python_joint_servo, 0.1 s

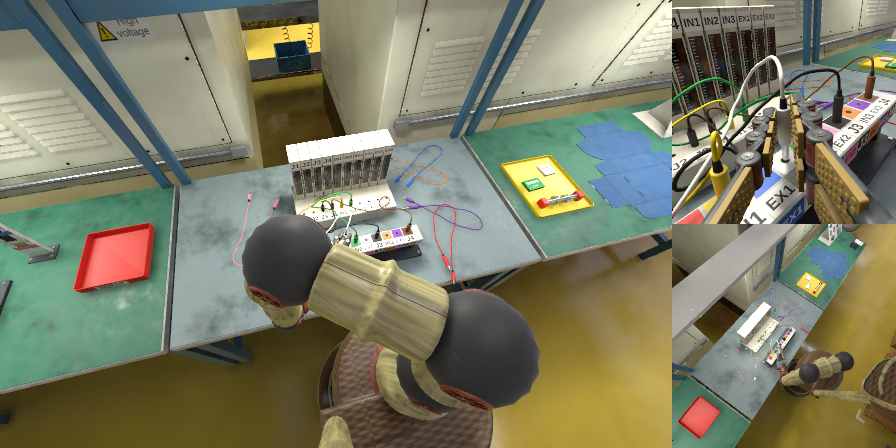R joints -52 6 70 100 -82 84 -5, 423 62 171, 70 -71 -12, -71 -70 1, 12. Torso joints 246. Base. Camera 41 179 922, 50 -12 -86, -23 -97 0
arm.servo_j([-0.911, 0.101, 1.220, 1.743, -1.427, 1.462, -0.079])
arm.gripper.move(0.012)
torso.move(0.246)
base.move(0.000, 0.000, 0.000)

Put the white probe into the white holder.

arm.servo_j([-0.909, 0.125, 1.229, 1.722, -1.431, 1.459, -0.066])
arm.gripper.move(0.007)
